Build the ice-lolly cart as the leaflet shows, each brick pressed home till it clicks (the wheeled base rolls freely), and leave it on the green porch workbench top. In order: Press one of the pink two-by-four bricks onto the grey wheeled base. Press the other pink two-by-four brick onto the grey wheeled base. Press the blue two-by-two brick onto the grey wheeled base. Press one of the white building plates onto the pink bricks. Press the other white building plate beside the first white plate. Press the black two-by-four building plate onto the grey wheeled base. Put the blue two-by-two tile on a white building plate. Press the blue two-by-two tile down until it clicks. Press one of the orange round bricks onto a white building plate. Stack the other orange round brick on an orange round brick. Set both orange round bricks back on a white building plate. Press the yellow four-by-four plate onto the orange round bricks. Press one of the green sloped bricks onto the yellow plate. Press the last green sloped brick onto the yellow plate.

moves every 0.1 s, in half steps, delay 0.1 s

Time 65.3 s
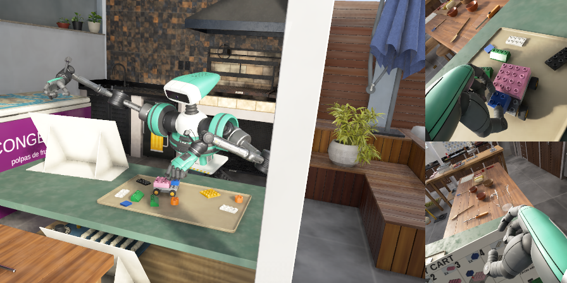C515 R322556632557557441428500430022t516521606i517573607m506544574r490540566l478539559e362570732 L470627565486598515571500570015t517475607i517433608m506455563r490458556l478458551e569611600

L496502502
L498504499
L500506500
L500508500
hold
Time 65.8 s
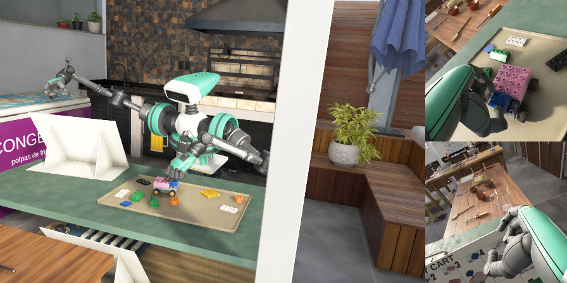C515 R322556632557557441428500430022t516521606i517573607m506544574r490540566l478539559e362569732 L469628565485598515571500571015t517475607i517433608m506455563r490458556l478458551e569611600

L502506501
hold
hold
hold
L500506500
